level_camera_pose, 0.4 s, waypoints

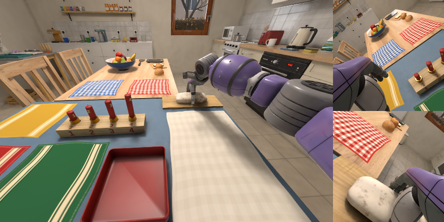R 132 301 558, 0 100 1, -7 -1 100, 87, tips 15 -4 124, 21 98 126, 4 97 126, -12 98 122. L -431 47 202, 0 100 0, 5 0 -100, 96, tips 15 12 123, 21 -106 124, 4 -106 125, -13 -107 122. Base. Camera 333, 0 57 82, 100 0 0
R533575390500600501493499600087t500500500i500500500m500500500r500500500 L392512301500600500505500400096t500500500i500500500m500500500r500500500 B500500500

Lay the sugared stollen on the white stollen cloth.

R533575390500600501493499600083i500492500m500498500r500491500
